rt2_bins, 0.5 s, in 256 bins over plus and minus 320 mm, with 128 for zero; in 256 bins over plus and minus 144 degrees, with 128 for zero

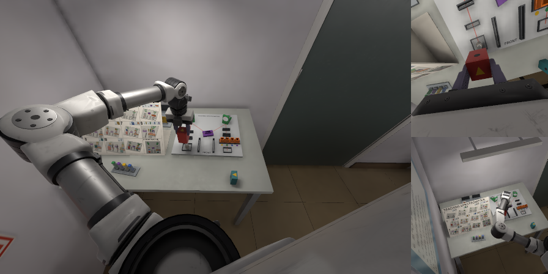R 737 -92 154, -1 0 -100, -48 -88 1, 43. Base. Head -20 48. Camera 244 -27 655, 63 -23 -74, -34 -94 0

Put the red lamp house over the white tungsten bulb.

0 132 124 107 128 128 132 176 128 128 128 128 128
